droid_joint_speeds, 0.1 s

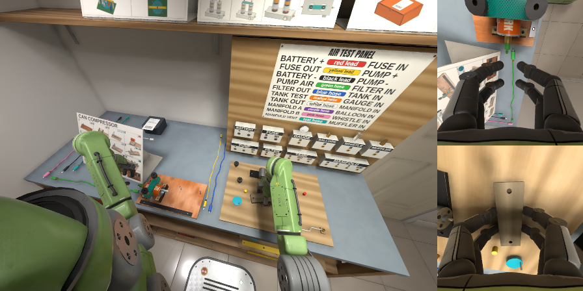R joints -10 -21 66 60 131 132 -55, 462 -128 24, 0 -1 -100, -96 -29 0, 40, tips 18 -28 147, 18 28 147, -18 27 146, -18 -28 146. L joints 48 -28 89 57 57 -144 11, 352 497 147, 8 9 -99, -100 -4 -8, 22, tips 19 19 147, 18 -19 147, -18 -19 147, -18 19 146. Torso joints 758. Base. Camera 109 19 744, 65 15 -74, 23 -97 0

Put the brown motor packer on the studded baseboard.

[-0.03, -0.09, 0.33, -0.03, -0.19, 0.40, -0.13, 0.81, 0.000, 0.000, 0.000, 0.000, 0.000, 0.000, 0.000, 0.000, 0.000, 0.000, 0.000, 0.000, 0.00, 0.00, 0.00, 0.00, 0.00, 0.00, 0.00, 0.83, 0.000, 0.000, 0.000, 0.000, 0.000, 0.000, 0.000, 0.000, 0.000, 0.000, 0.000, 0.000, 0.001, 0.000, 0.000, 0.00]
